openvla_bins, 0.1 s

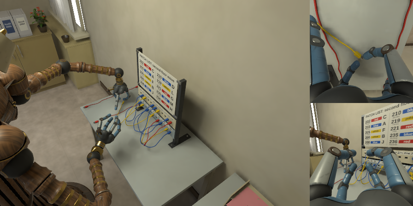R -278 107 1440, 33 -81 48, 73 55 42, 50, tips 0 -35 179, 35 0 179, 0 35 179, -35 0 179. L -296 -31 1913, -1 76 66, -97 -16 16, 21, tips 0 20 162, 144 0 160, 0 -21 163, -146 0 157. Base. Camera 2049, 2 -76 -65

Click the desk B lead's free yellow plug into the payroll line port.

128 128 128 128 128 128 65 128 128 128 128 128 128 128 128 128 128 128 128 130 131 131 128 128 128 27 128 128 128 128 128 128 128 128 128 128 128 128 128 128 128
